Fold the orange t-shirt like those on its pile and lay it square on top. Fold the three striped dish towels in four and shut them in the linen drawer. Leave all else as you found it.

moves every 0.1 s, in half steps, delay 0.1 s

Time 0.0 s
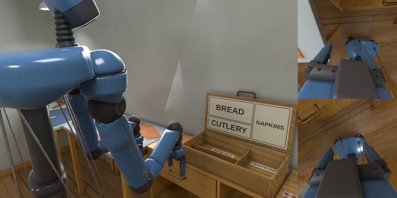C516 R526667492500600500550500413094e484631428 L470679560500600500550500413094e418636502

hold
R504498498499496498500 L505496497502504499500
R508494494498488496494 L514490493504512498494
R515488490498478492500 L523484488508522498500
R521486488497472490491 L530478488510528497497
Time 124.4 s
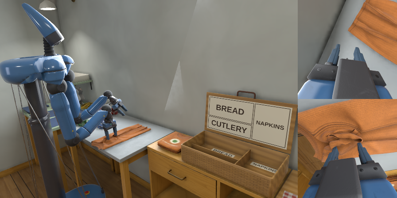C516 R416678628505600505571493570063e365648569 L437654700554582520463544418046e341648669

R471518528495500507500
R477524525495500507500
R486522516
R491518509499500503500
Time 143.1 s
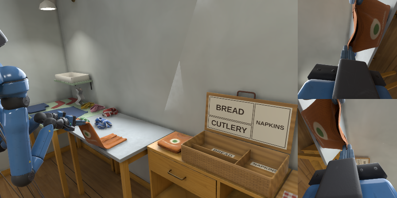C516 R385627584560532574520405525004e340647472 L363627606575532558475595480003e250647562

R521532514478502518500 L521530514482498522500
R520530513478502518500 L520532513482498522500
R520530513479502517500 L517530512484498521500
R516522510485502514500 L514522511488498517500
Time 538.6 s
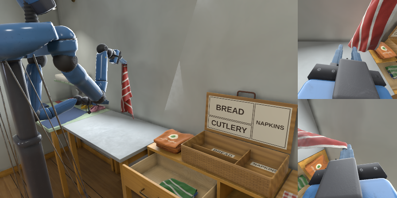C516 R454539653553550569531413539002e414581578 L410614659584525547549500413030e304605575

hold
hold
hold
hold
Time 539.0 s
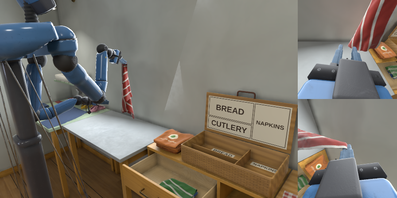C516 R454539653553550569531413539002e414581578 L410614659584525547549500413030e304605575

hold
hold
hold
hold
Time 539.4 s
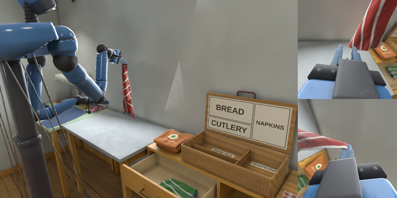C516 R454539653553550569531413539002e414581578 L410614659584525547549500413030e304605575

hold
hold
hold
hold
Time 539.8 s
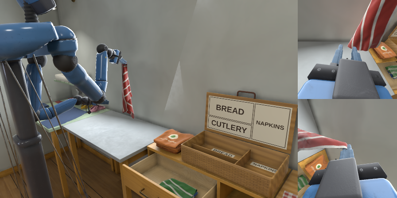C516 R454539653553550569531413539002e414581578 L410614659584525547549500413030e304605575

hold
hold
hold
hold
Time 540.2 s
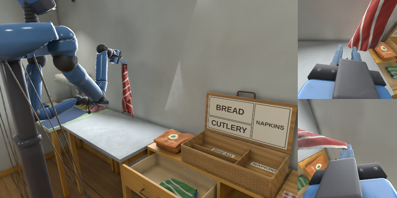C516 R454539653553550569531413539002e414581578 L410614659584525547549500413030e304605575

hold
hold
hold
hold
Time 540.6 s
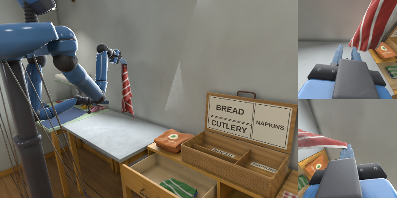C516 R454539653553550569531413539002e414581578 L410614659584525547549500413030e304605575

hold
hold
hold
R499498503500504500500 L500504496500494500500
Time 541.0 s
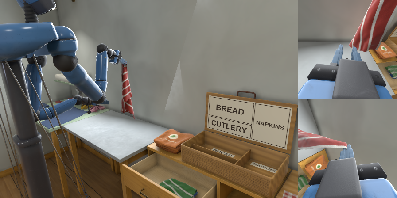C516 R454539653553550569531413539002e414581578 L410614659584525547549500413030e304605575

R496498506500510500500 L501506488502490499500
R495500507500516500500 L499506485503488496500
R493500508499518498500 L498508483503486496500
R493498508499516498500 L500508482503486496500
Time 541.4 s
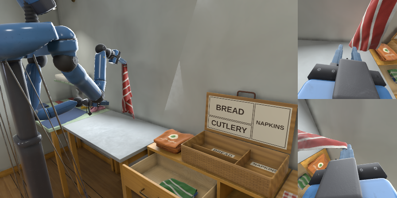C516 R453539655560550563534413536002e410580580 L411616656580523555557501418030e299604576

R494498510500516500500 L501506484503488496500
R496500509500516500500 L501506484503488496500
R496500509500516500500 L503506483503486496500
R494500510500518500500 L504508485503484496500
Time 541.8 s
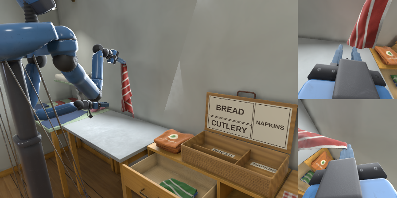C516 R452539656566550556538413532002e407579582 L411618653576521562563501423030e296603579

R492498511500520500500 L505508487503484496500
R492498511500520500500 L506506486504484494500
R491500513501520502500 L509506487504482496500
R491500513501522502500 L510506488504482496500
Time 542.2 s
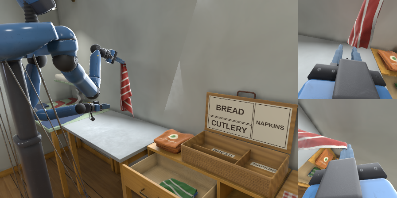C516 R450539659575550544543413525002e403574587 L412620649566516573574501433030e296604586

R491500513500522500500 L511506490503482496500
R493498513500522500500 L513506489504482498500
R491498513500520500500 L510506488504482498500
R491500513500520500500 L510506488504484498500
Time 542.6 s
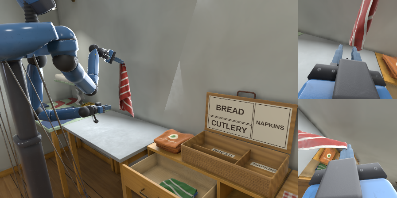C516 R449539662581550532546413518002e400570590 L415621647557512581582501442030e301606590

R489500514500522500500 L511506490504484498500
R489500514501522502500 L511506490504482498500
R489498514501520502500 L513506491504482498500
R491498513500520500500 L513504491503484496500
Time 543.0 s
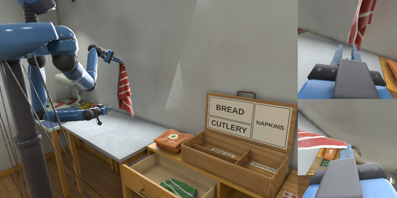C516 R446539666585550517549413509002e397562595 L417622645545509589589501455030e312608593

R493498513500518500500 L511504490503486496500
R491500509501514502500 L508502494502488499500
R494500505500508500500
L501500497500498500500
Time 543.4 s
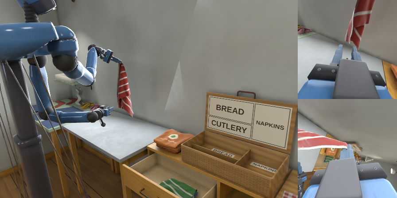C516 R445539668586550507550413504002e395555598 L419623643537507592593500462030e318608593

L499500498
hold
hold
hold
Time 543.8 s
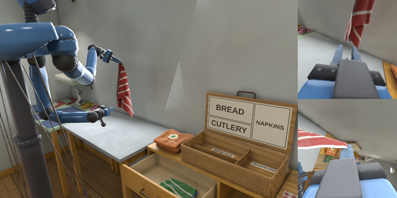C516 R444539668586550507550413504002e395555598 L419623643537507593593500463030e318608593

hold
hold
hold
hold
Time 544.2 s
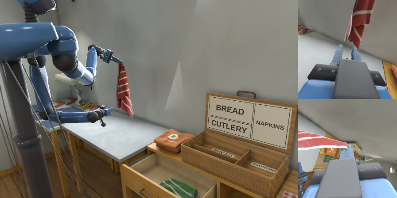C516 R445539668586550507550413504002e395555598 L419623643537507593593500463030e318608593

hold
hold
hold
hold
